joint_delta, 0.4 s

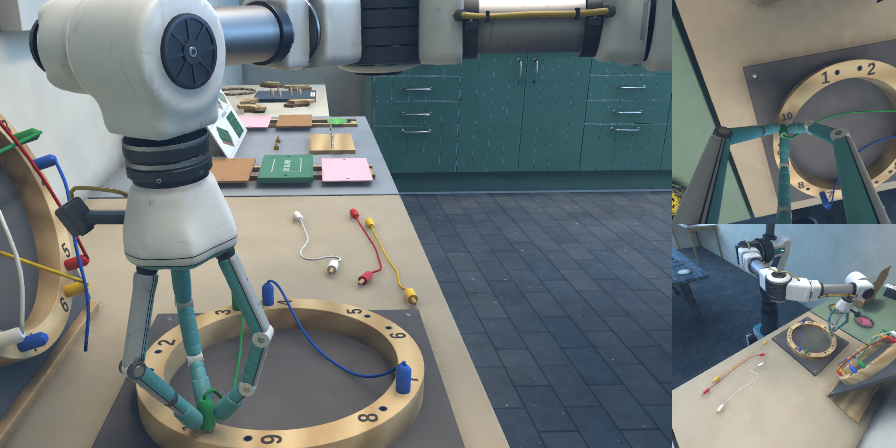R joints 96 19 -89 74 -92 95 5, 602 -8 825, -5 -7 -100, -64 -76 8, 11, tips 0 -13 199, 10 6 199, -9 6 199. Torso joints 242. Base. Camera 506 465 1145, -2 -95 -32, -100 3 0

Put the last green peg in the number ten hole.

R508533520545503480512499t500501500i499499500m500500499 B500500500
